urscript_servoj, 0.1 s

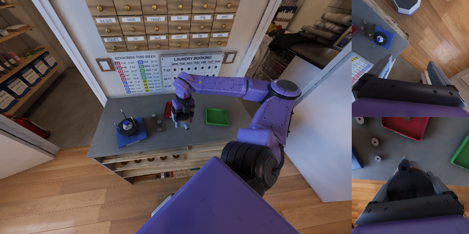R joints 135 83 46 125 61 107 24, 397 -337 140, -1 0 -100, -30 -96 0, 85. L joints 152 -1 14 47 44 -133 61, 540 170 484, 0 0 -100, 0 100 0, 94. Torso joints 778. Base. Head -40 50. Camera 109 -50 629, 49 -41 -77, -64 -77 0
servoj([2.3559, 1.4476, 0.8059, 2.1894, 1.0618, 1.8656, 0.4113]) # right
rq_move(25) # right
servoj([2.6557, -0.0249, 0.2451, 0.8252, 0.7607, -2.3236, 1.0602]) # left
rq_move(0) # left
set_torso([0.778])
set_base([0.000, 0.000, 0.0000])
set_head([-0.6968, 0.8802])

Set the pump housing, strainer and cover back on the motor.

servoj([2.3265, 1.2045, 0.8996, 2.0810, 1.2521, 1.8034, 0.5145]) # right
rq_move(53) # right
servoj([2.6580, -0.0236, 0.2448, 0.8289, 0.7597, -2.3215, 1.0584]) # left
set_base([0.000, 0.000, 0.0001])
set_head([-0.6954, 0.8799])
